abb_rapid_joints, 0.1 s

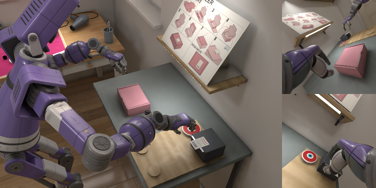R joints 83 73 -77 101 25 -31 65, 588 -368 938, 36 0 -93, 93 -3 36, 36, tips 15 21 124, 21 72 125, 4 72 126, -13 72 122. L joints 36 34 -5 106 75 -61 -39, 517 169 928, 28 -34 -90, -58 69 -44, 9, tips 15 -30 124, 15 -64 125, 6 -43 74, -10 -40 66. Torso joints 450. Base. Camera 45 -1029 1891, 33 67 -66, 90 -44 0
T_ROB_R: MoveAbsJ [82.6,73.5,-76.9,100.8,25.4,-31.5,65.2], vmax, fine, tool0;
T_ROB_R: g_MoveTo 36.0;
T_ROB_R: Set_thumb [15.1,21.0,124.1];
T_ROB_R: Set_index [20.7,72.0,125.2];
T_ROB_R: Set_middle [3.6,72.1,125.8];
T_ROB_R: Set_ring [-12.6,72.4,121.9];
T_ROB_L: MoveAbsJ [36.2,33.9,-4.7,106.1,74.6,-61.0,-38.6], vmax, fine, tool0;
T_ROB_L: g_MoveTo 9.1;
T_ROB_L: Set_thumb [14.8,-29.7,124.2];
T_ROB_L: Set_index [15.3,-64.5,125.1];
T_ROB_L: Set_middle [6.1,-43.3,73.8];
T_ROB_L: Set_ring [-9.9,-40.2,65.9];
Set_torso [450.1];
Set_base [0.0,0.0,0.0];

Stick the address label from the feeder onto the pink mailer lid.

T_ROB_R: MoveAbsJ [85.9,73.0,-80.1,91.6,33.8,-25.5,57.1], vmax, fine, tool0;
T_ROB_R: g_MoveTo 36.1;
T_ROB_R: Set_thumb [15.4,20.8,123.9];
T_ROB_R: Set_index [21.4,72.9,125.9];
T_ROB_R: Set_middle [3.6,72.3,125.9];
T_ROB_R: Set_ring [-12.7,72.5,121.8];
T_ROB_L: MoveAbsJ [36.1,33.9,-4.7,105.9,74.6,-60.9,-38.7], vmax, fine, tool0;
T_ROB_L: Set_thumb [15.4,-30.1,124.0];
T_ROB_L: Set_index [15.3,-63.9,124.8];
T_ROB_L: Set_middle [5.7,-43.5,74.0];
T_ROB_L: Set_ring [-9.9,-40.2,66.0];
Set_base [0.0,-0.1,0.0];
